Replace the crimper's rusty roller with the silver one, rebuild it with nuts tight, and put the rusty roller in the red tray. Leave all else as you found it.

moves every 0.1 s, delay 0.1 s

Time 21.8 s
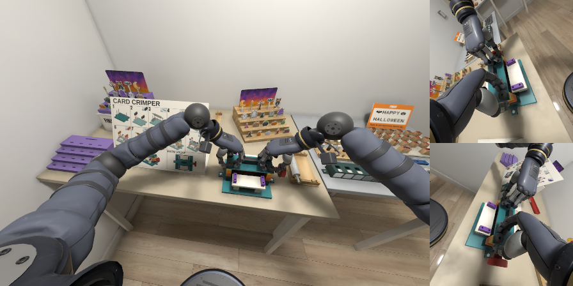C542 R551602331501600500414501552030t515524624i524569625m506569625r491540563l478540557e623576264 L513602335499600500401499511030t514476624i523430625m506430625r491460564l478460558e421585320

R499500499500549500500t500502500i499498500m500498500r499500503l501499502e499516493 L500500500500550499500t501497500i500502500m500502500r499500503l501501502
R499500500500551501500t500505500i499496500m500495500e486529504 L500500500500552500500t501494500i500504500m500505500
R500500501500554501500i500496500m500495500 L501500500500554500500m500505500
R501499501501540500500t500504500i500496500m500496500 L501500500500539500500i500504500m500504500
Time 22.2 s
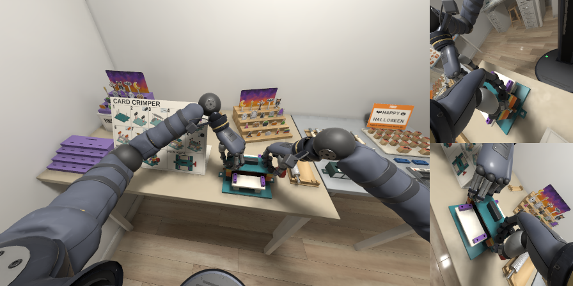C542 R551602330499600499475500597024t515527624i524566625m506565625r490540566l479539559e619583264 L513602335500600500438500578022t516472625i523434625m506434625r490460566l479461560e436582325

R500499500501518500500t500504499i500499500m500499499r500500499 L500500500500516500500t500496499i500501500m500501499r500499499
Rt501513497i499496499m500497498r500500497l500500498 L500500500500503500500t500487496i500504499m500504498r500499498l500499498e501495502
Rt502519494i499494498m500494497 Lt501479492i499508497m500508496r500500497l500500497e499497501
Ri499494498r500500497l501500497 Lt502476491i499510497m499510496r500500497l501500497
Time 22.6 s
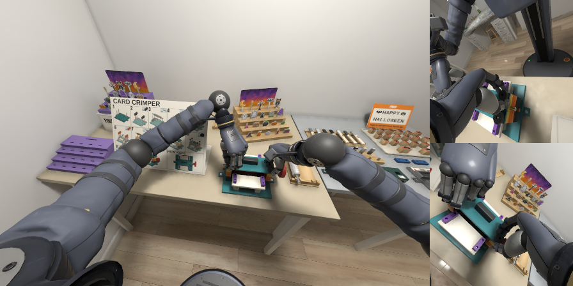C542 R551602330499600501490499600019t515529624i523563625m506563624r490540564l479539558e618584266 L513602336500600500450500587018t516470624i524436625m506436624r490460564l479461558e439580326

R500500501499499500500t502520493i499493498m499492497r500500497 L501499499500499500500r500500497l501500497
R499500501499482499500t502522492i499492497r500500497l501501497 L501499499500483500500t501476492i498510497m499510496r500500497
R499500501500460499500m499492496r500500497 L501500499501460500500r500500497l500500498
R499500500500449500500t502524491i499491497m500490496r500501497l500500498e518479486 L500500499501448500500r500499497l500500498
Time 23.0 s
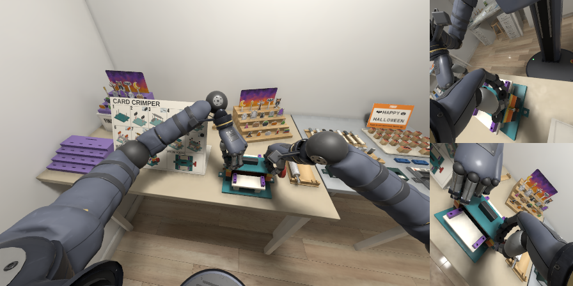C542 R550602330501600500463501593017t515530624i523562624m505562624r490540560l479540555e620583263 L513602336499600500428499569017t516469624i523437625m505438624r490460561l479461555e432582324

R500500501500448501500r500501497l500500498e513476494 L500499500500448499500t502477492i499509497m500508497l500499498
R500499501500449501500l500500498 L501500500500449499500t502480493i499507498m501507498r500499497l500499498
R500499501500448501500 L501500500500449500500t501482494m501506498l500499498e479507490
R500500501499447501500t502523492i498490497r500501498l500501499 L501500500500447500500t501483495i499506498r500499498e495519490
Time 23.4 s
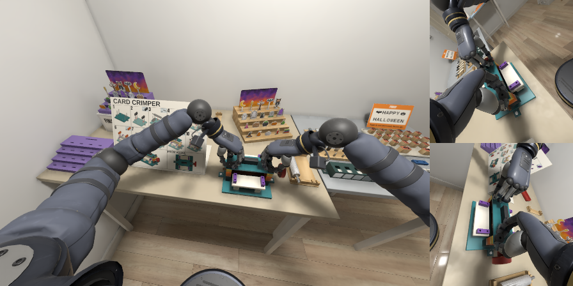C542 R551602330501600500408501539017t515531624i524563624m506562624r490541558l479540552e622576265 L513602335499600500400499498018t516470624i523437625m506437625r490459557l478459552e419585320

R500500501499445501500 L501500501500445500500t501485496i499505499m500506498l500499499
R499500500500443500500t501518494i499492498m500492497r500501499 L501500501500444500500t501488496i500504499m500504498e515511500
R499500500500442500500t500507498i500497499m500497499r500500501 L501500501501442500500t501495499i500501500m500502500
R500500500499444500500t500499500i500501500m500501500r500499501l500499501e466485535 L500500501501443500500t501500500i500499500m500499500r500501501l500501501
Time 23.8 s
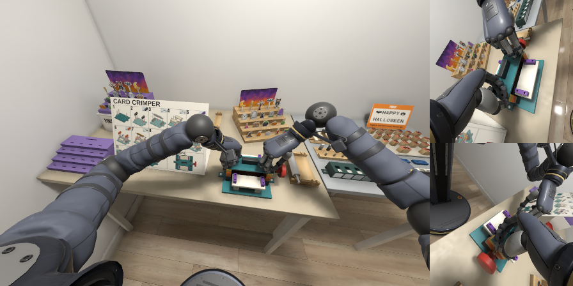C542 R551602331500600501409500458018t515530624i524563625m506563624r490542557l478541552e609575280 L513602335500600500435500424019t515471624i524437625m507437625r490458556l478459551e425591319

R500499500499463500500t500498500i500502500m500502500 L500499501501463500500t500501500i500497500m500498500
R500499500500488499500t499497500i500503500m500503500 L500500501500488501500t501502500i500496500m500497500
R500500499500520499500t499497500i500503500m500503500 L500500500500519501500t500503499i500495500m500496500
R501500499500546499500 L500500499500545501500i500499500m500496500
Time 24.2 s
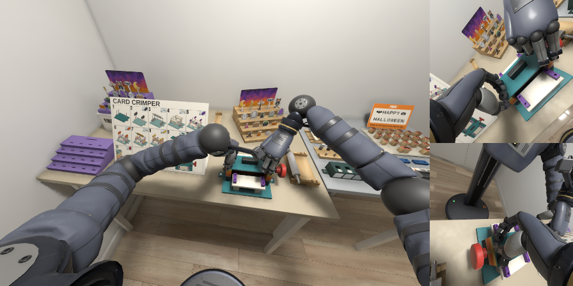C542 R550602330500600500419500441025t515527624i524567625m506566624r490541557l478540553e606572283 L514602335501600500451500413026t516474624i524433625m507433625r490459557l478460552e430591320

R501500499500556500500t500498500i500501500m500502500r500500502l501500501e536505465 L499501499500556501500
R500500499500557501500t500498500i500501500m500502500l501499502 L499500500500558500500t500502500i500500501r500500502l501500502
R500500500500555501500i500501500r500501504l501499505 L499499501500556499500i500498500m500499500r500500504l501501504
R500500500500553500500i500502501m500502501r500500504 L500499501499553499500i500498500r500501504l500501503
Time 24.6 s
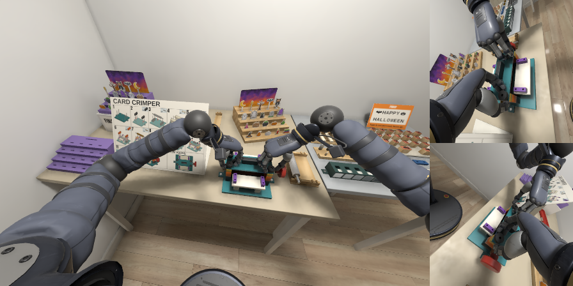C542 R551602331501600500402501520029t515525624i524568625m506568624r490541560l479539555e620574268 L513602335499600500402499478030t515476624i524432625m507431625r490460560l478460554e419588318

R500500500500552500500r500500502l500500503 L500500501499551499500r500500506
R500500499500550501500r500500502l500500502e508505485 L500500500500550499500l500500502
R499500499501549501500t500504500i500494499m500495500r500500504l500500502e495524496 L500500500500550500500t500496500i500504500m500504500l501500504
R500500500500552500500i500493500e484531508 L500500500500553500500
